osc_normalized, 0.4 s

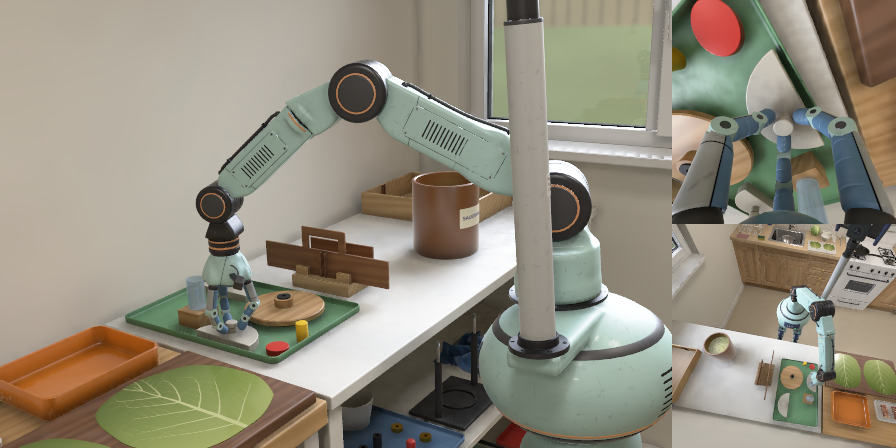R 562 218 41, 0 0 -100, 88 48 0, 25, tips 0 -20 147, 18 10 147, -18 10 147. Base. Camera -477 1252 666, 57 -77 -29, -81 -58 -5

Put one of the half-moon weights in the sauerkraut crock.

[-0.001, -0.001, -0.008, 0.000, 0.000, 0.000, 0.94, 0.000, 0.053, -0.028, -0.071, -0.041, -0.040, 0.070, -0.040, -0.040, 0.000, 0.000, 0.000]
